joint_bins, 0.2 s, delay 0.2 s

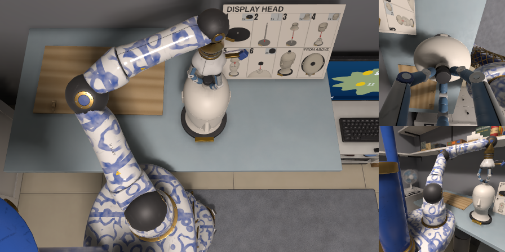R joints 145 -53 75 96 51 98 134, 434 -166 327, 0 0 -100, -92 40 0, 30, tips 0 -23 147, 22 14 148, -16 13 147. Torso joints 572. Base. Camera -29 -116 1213, 33 0 -94, 1 -100 0

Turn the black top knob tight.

123 142 139 128 116 116 73 71 128 124 128 131 130 128 123 130 128 128 128 128 128
